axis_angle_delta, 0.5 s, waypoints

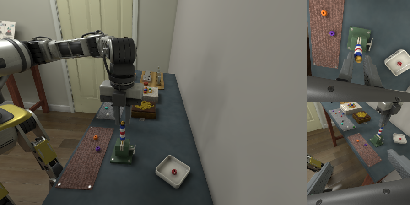R 376 -191 272, 15 84 -52, 96 -1 27, 110. L 560 102 145, 1 0 -100, 93 36 1, 20. Camera 789 -239 442, -32 81 -48, 91 41 9

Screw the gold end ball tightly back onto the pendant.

right position: 0.0 0.0 0.0
left position: 0.0 0.0 0.0; rotation: -0.12 0.03 0.99 4.1; gripper: 1.0
